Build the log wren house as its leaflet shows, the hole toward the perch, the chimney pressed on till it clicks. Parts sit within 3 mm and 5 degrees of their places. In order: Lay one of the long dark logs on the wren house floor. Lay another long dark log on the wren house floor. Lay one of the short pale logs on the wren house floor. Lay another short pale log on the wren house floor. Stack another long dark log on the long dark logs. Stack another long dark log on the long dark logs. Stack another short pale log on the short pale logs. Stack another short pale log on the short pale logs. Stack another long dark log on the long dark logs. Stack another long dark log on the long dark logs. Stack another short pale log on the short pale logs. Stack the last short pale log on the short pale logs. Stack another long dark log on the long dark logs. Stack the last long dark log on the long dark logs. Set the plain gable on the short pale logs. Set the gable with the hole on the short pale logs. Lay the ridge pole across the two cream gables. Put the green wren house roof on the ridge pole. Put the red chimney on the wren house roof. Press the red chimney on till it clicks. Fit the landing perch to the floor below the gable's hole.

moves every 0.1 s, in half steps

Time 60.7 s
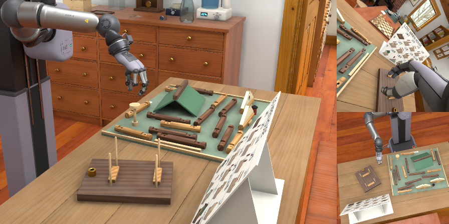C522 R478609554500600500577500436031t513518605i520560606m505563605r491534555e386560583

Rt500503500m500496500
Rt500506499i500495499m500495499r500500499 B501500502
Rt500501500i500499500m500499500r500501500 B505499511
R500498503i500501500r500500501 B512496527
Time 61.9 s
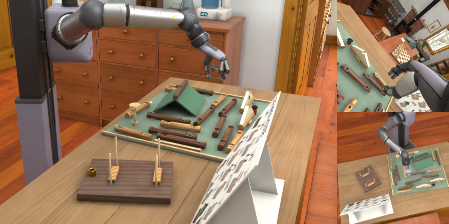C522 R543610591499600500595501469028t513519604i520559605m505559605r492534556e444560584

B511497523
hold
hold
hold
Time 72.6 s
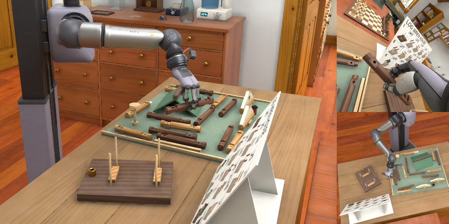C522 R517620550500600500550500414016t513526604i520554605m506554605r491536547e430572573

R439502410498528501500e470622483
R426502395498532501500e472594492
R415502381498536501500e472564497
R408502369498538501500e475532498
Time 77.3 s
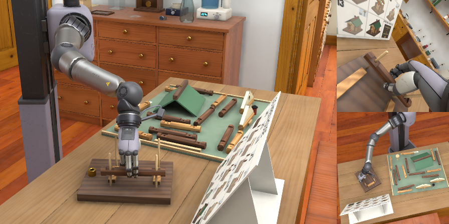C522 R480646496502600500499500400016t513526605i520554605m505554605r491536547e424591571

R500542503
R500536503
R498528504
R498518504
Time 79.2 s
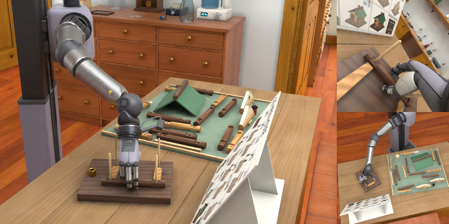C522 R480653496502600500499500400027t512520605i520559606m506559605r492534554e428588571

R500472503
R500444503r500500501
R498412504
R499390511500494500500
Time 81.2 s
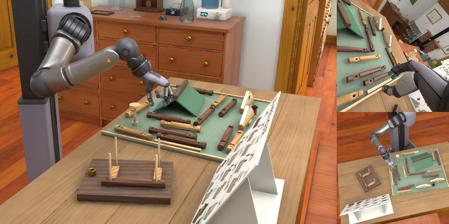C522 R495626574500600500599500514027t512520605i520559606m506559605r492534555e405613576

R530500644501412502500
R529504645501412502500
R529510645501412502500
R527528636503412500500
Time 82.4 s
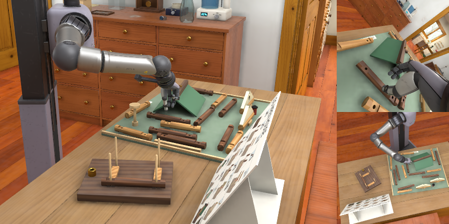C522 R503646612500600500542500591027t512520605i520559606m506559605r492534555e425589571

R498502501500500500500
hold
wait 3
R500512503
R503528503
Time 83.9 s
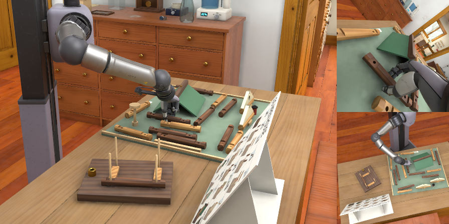C522 R503657612500600500542500591027t512520605i520559606m506559605r492534555e430585572

hold
Rt500506500i500495500m500496500
Rt500507500i500494500m500495500
Ri500494500m500495500
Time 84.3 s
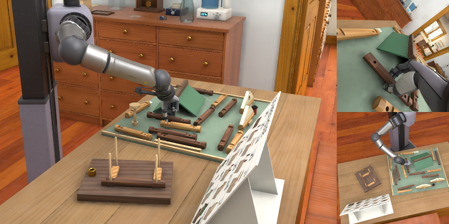C522 R503657612500600500542500591018t512524605i520555606m506555605r492534555e430585572

Rt500506500i500493500m500495500
R501498502t500504499i500497499m500499500
Rt501509497i499496498m500498498r500500499
Rt501513496i499495498m499496498r500500497
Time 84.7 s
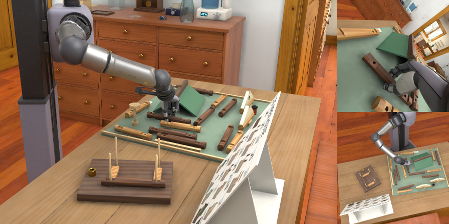C522 R503657612500600500542500591016t512525605i520554606m506554605r492534555e430585572

Rt502514496i499494498m499495498
R498496501t502512496r500500498
R500480503r500500498
R500460503500498500500r500500498
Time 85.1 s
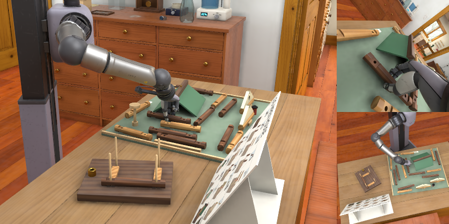C522 R503656612500600500542500591016t513526604i520554606m505554605r492534552e430585572

R500430503500492500500
R500406503500484500500r500500498
R501382504500476500500
R506368508500468500500
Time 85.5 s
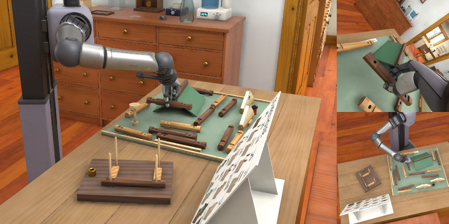C522 R503640612500600500533500594016t513526604i520554606m505554605r492534550e427586571

R520374515500468500500t501512497i498493498r500501498e537420514
R534392526500470500500e557400525
R548424533500474500500
R552454538500478500500
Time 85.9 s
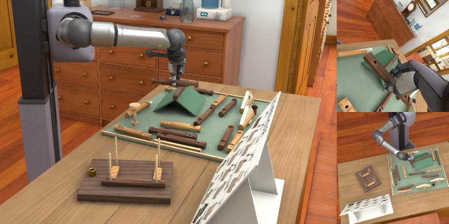C522 R509623616500600500517500599016t512526605i519554606m505554605r492535548e435572575

R537480529500486500500r500501499
R520492518
hold
hold
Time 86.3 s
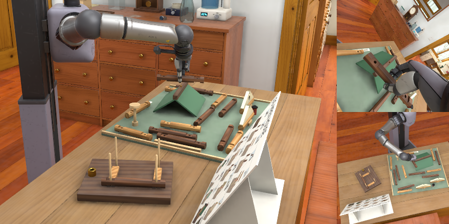C522 R513621619500600500512500599016t512526605i519554606m505554605r492536547e442567579

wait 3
R498500501
hold
R498500501
hold
hold
B499498499
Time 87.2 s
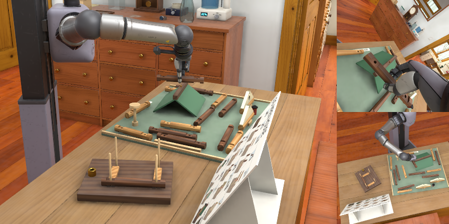C522 R513622619500600500512500599016t512526605i519554606m505554605r492536547e442567579

B497490496
B494479491
R498500494 B491468487
B488458483
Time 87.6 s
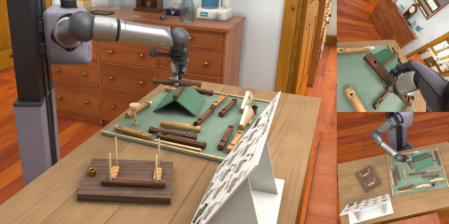C522 R509622606500600500515500599016t512526605i519554606m505554605r492536547e438567570

B485450479
R497498500 B483444476
Rt500511497i500493498r500501500 B482440474
B481437473
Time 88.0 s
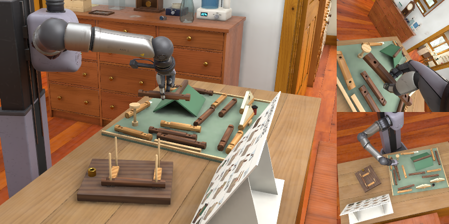C522 R497622572500600500522500597016t512526605i520554606m505554605r492536547e424567543

B481436473
B481437474
B482440475
B484445477
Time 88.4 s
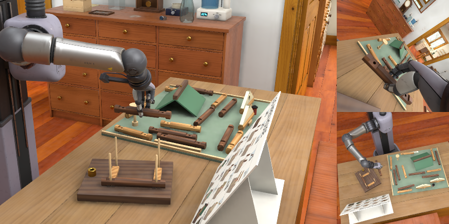C522 R482622537500600500530500595016t511526605i520553605m505554605r492537547e407567514

B486452479
B488461483
B491470487
B495481492
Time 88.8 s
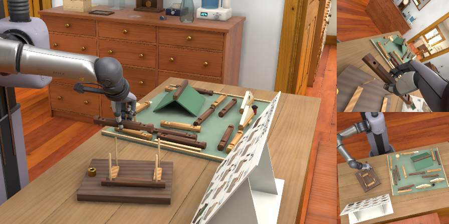C522 R471622517500600500534500594016t511526605i520553605m505554605r492537547e394567496

Rt502512497m500494498 B498492497
hold
hold
hold
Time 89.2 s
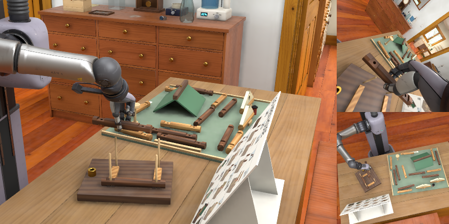C522 R471621517500600500534500594016t512526605i520553605m505554605r492537547e393567494

hold
hold
hold
hold
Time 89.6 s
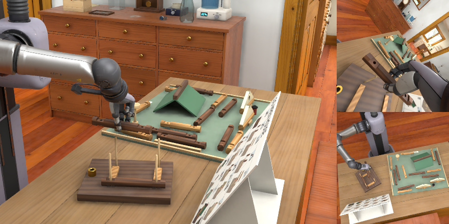C522 R471622517500600500535500594016t512526605i520553605m505554605r492537547e392567493

R524500507500484500500
R547504513500468500500
R561516517500458500500
R558528520500458500500
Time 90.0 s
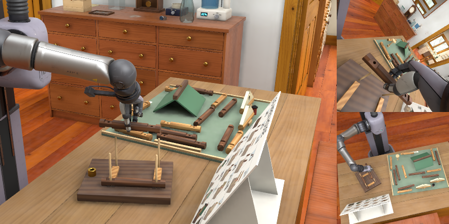C522 R478623518500600500518500598016t512526605i520553605m505554605r492537547e402564497

R538536515500470497500
R518536509
R503524503
hold
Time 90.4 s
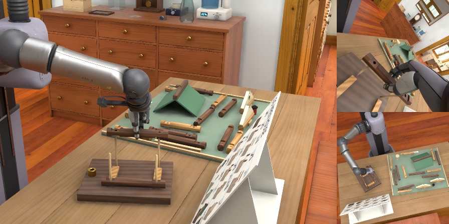C522 R481629519501600501508499600016t512526605i520553605m505554605r492537547e411566500

hold
R500500503t503512496i498493498
hold
hold
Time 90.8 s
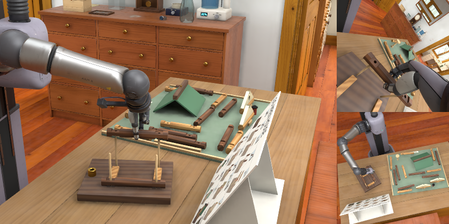C522 R481629519501600500508500600016t513526605i519554605m505554605r492537547e411566500

hold
R497500503498498501500
R497502503
R497506503
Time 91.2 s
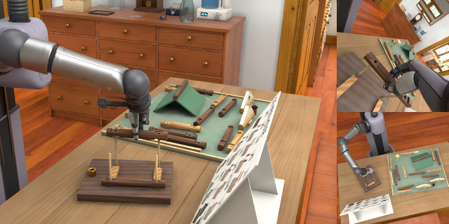C522 R481630519501600500507500600016t513526605i519554605m505554605r492537547e411566500

R500508503
R500508503t500512497m500495498
R500508503
R498508501
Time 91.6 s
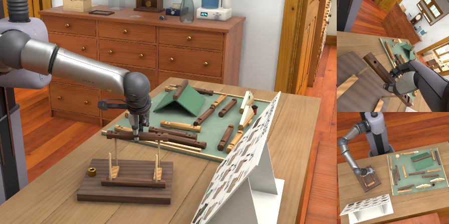C522 R481631519501600500507500600016t512525605i519553605m505554605r492537547e412567500

R498506501
hold
hold
hold
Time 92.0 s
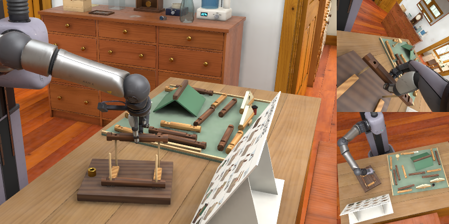C522 R481632519500600500507500600016t512525605i519553605m505554605r492537547e412567500

R500512503501500502500
R498526504
R498538501
R498542501
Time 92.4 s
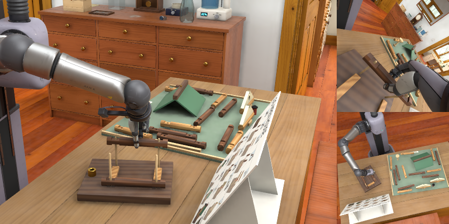C522 R481637519500600501507500600016t512525605i519553605m505554605r492537547e413569500

R498544501
R498542504
R498542504
R500542503
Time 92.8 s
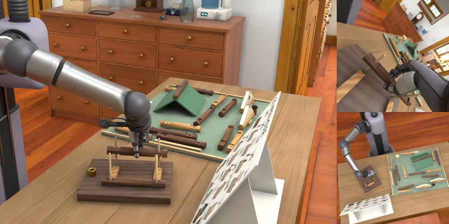C522 R481644520500600501507499600016t512525605i519553605m505554605r492537547e415572500

R498544501
R498542501502498499500
R497538503
R500530503
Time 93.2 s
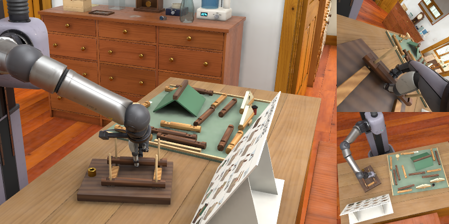C522 R481651520500600501506499600016t512525605i519553605m505554605r492537547e416575501

R500520503500500500500
hold
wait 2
Rt501509498i500496499m500496499
Rt500503499i500498499m500499499
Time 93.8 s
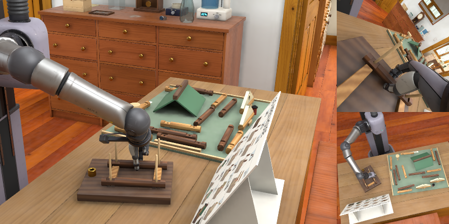C522 R481653520500600501507499600016t512525605i519553605m505554605r492537547e417576501

Rt500499500i500501500m500501500
Rt500498500i500502500m500502500
Rt500497500i500503500m500503500
Rt500496500i500504500m500504500
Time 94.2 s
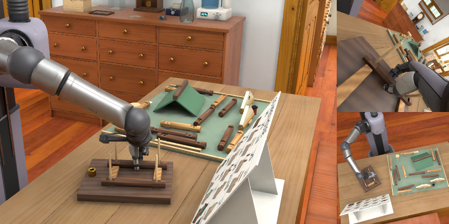C522 R481653520500600501507499600020t512523605i520556605m505556605r492537547e417576501

Rt501495500r500499504
Rt501497500r500497505
Ri500501500r500498506
Rr500499504
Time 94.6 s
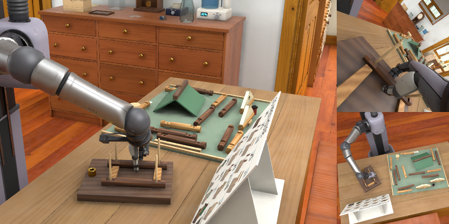C522 R481653520500600501507499600027t512519605i520559605m505559605r492534552e417576501

R498496501r500500503
R498482501r500500502
R498460501t500501500
R500426503
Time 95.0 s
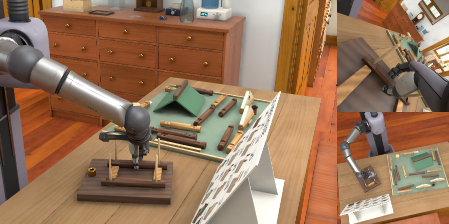C522 R481651519500600501507499600028t512519605i520559605m505559605r492534555e417575501

R501398507
R505380519500502500500
R515380540498504501500
R532412577498508501500
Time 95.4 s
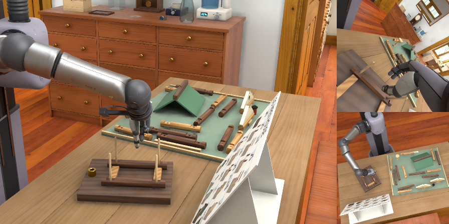C522 R482633522500600501508499600027t512520605i520559605m505559605r492534555e413567501

R548450616498510501500
R560480639500512500500e555480545
R564492650500512500500
R564498650500514500500
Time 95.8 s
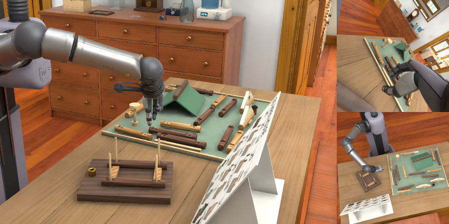C522 R491627543499600500514500599027t512520605i520559605m505559605r492534555e421562508

R562500651500514500500
R565500651502514499500
R565502651502514499500
R565504651500514497500
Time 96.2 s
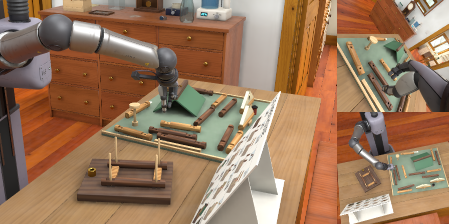C522 R502627568499600500522500598027t512520605i520559605m505559605r492534555e433560522

R562512648499514498500
R555534633499514498500
R545560611500512500500
R528580572500510500500
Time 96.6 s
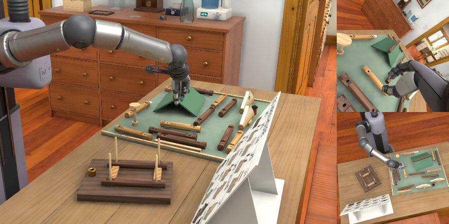C522 R512632591499600500529501596027t512520605i520559605m505559605r492534555e444564539

R515584540
R504570515500504497500
R499552506
R498528501
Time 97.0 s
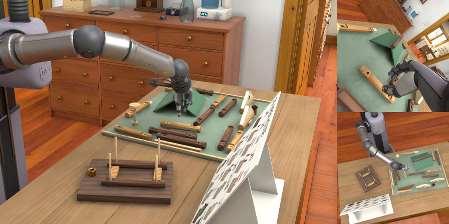C522 R514644596499600500532500595027t512520605i520559605m505559605r492534555e447572544

hold
hold
hold
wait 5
R499512498
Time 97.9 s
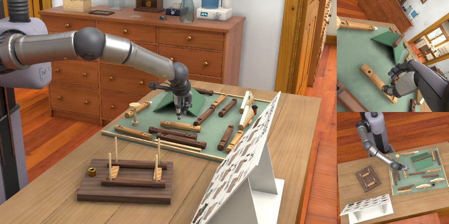C522 R514646596500600500532500595027t512520605i520559605m505559605r492534555e447573544

R499526498
R500542500
R498548501
R498544501500502500500
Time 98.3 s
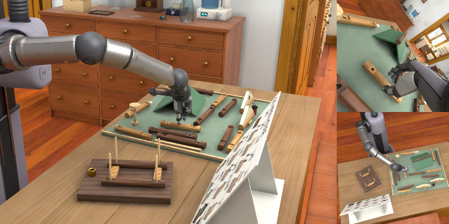C522 R514652595500600500532500595027t512520605i520559605m505559605r492534555e448577544

R498538501
R497524503
hold
hold
